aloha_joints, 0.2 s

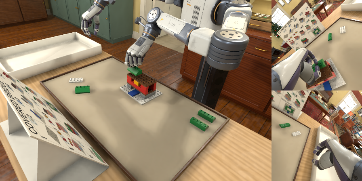R joints 94 40 -87 96 66 -69 48, 638 -139 181, 0 -1 -100, 98 21 0, 17, tips 15 30 124, 24 63 125, 7 63 125, -10 40 66, -21 39 60. L joints 84 48 -86 126 50 -98 98, 499 179 122, 0 0 -100, -92 -39 0, 0, tips 18 -35 106, 19 -55 108, 7 -45 63, -10 -43 55, -22 -42 51. Torso joints 651. Base. Camera 729 860 519, -27 -76 -59, -95 31 3
[1.460, 0.833, -1.496, 2.207, 0.864, -1.717, 1.713, 0.00, 0.018, -0.035, 0.106, 0.019, -0.055, 0.108, 0.007, -0.045, 0.063, -0.010, -0.043, 0.055, -0.022, -0.042, 0.051, 1.632, 0.693, -1.520, 1.669, 1.157, -1.205, 0.834, 0.18, 0.015, 0.030, 0.124, 0.024, 0.063, 0.125, 0.007, 0.063, 0.125, -0.010, 0.040, 0.066, -0.021, 0.039, 0.060, 0.651, 0.000, 0.000, 0.000]

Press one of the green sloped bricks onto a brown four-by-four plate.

[1.443, 0.816, -1.500, 2.197, 0.847, -1.727, 1.729, 0.00, 0.018, -0.040, 0.104, 0.020, -0.051, 0.106, 0.007, -0.045, 0.063, -0.011, -0.044, 0.055, -0.022, -0.042, 0.051, 1.629, 0.693, -1.522, 1.669, 1.155, -1.202, 0.835, 0.18, 0.015, 0.030, 0.124, 0.024, 0.063, 0.125, 0.007, 0.063, 0.126, -0.010, 0.041, 0.065, -0.021, 0.039, 0.060, 0.652, 0.000, 0.000, 0.000]
